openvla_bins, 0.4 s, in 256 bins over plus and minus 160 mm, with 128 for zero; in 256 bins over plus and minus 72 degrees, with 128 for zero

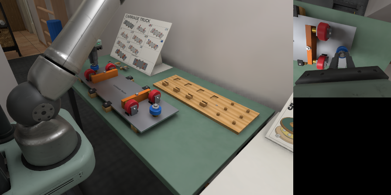R -281 -190 952, -1 84 55, -83 -31 46, 22. Base. Camera 423, 1 -84 -55

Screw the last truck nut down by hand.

128 128 128 128 123 125 51 128 128 128
